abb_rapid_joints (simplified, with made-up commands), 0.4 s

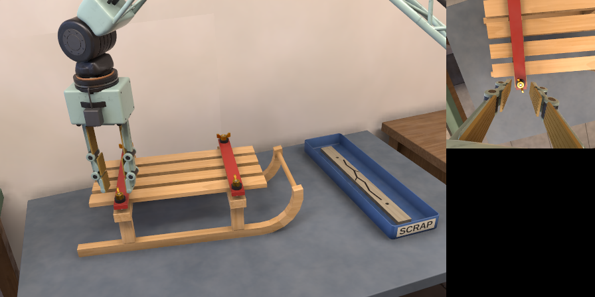R joints -31 46 86 -1 48 74, 784 450 215, 0 -1 -100, -68 -73 0, 48. Torso joints 146. Base. Camera -97 773 764, 72 -52 -47, -61 -79 -5
MoveAbsJ [-31.0,45.9,86.0,-0.5,48.0,74.4], v10, fine, tool0;
g_MoveTo 47.6;
Set_torso [145.9];
Set_base [0.0,0.0,0.0];

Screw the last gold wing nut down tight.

MoveAbsJ [-29.9,41.8,85.1,-0.5,52.8,75.5], v200, fine, tool0;
g_MoveTo 106.1;
Set_base [0.0,-0.1,0.0];
